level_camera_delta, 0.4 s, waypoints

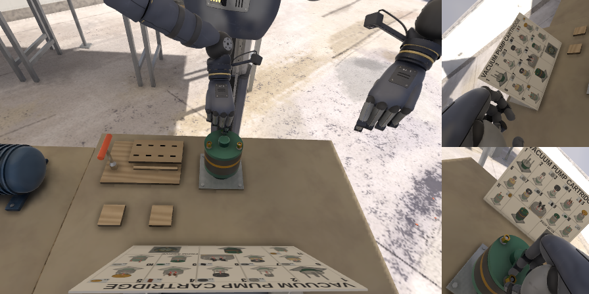R 41 491 509, 1 100 -3, 9 -3 -100, 1, tips 14 34 124, 16 56 126, 7 44 65, -10 40 58, -21 41 53. L 325 340 382, -1 100 -1, 62 1 78, 15, tips 17 -26 106, 17 -68 108, 7 -44 74, -10 -40 66, -21 -39 59. Base. Camera 1490, 5 75 66, 100 -6 0

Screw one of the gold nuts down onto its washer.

R500500501500582501499t504518494i502485494m500500498r500500499l500501498 L499500500500500500501t500501501i500500500m500500500r500501500l500500500 B500500500
